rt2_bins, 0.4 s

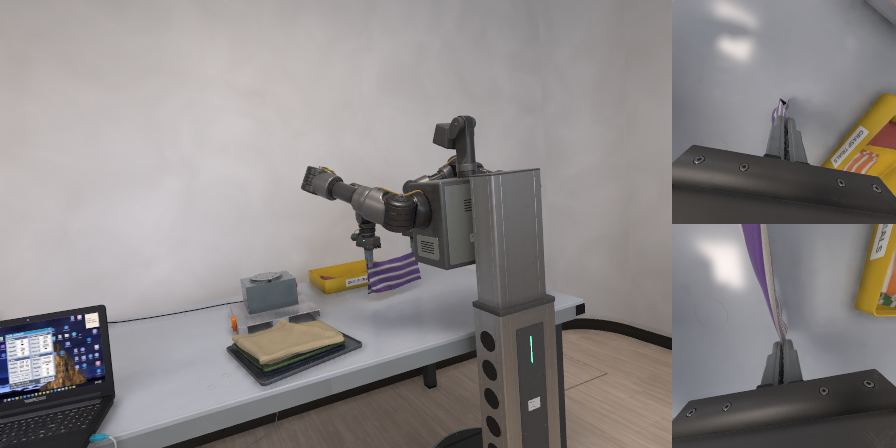R 516 -64 171, 5 1 -100, 97 22 5, 3. L 457 197 171, 5 1 -100, 97 22 5, 3. Base. Camera -1008 878 545, 93 -35 -12, -36 -93 -11

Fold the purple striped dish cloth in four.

0 172 136 130 129 124 150 245 151 130 130 129 121 150 246 128 128 128
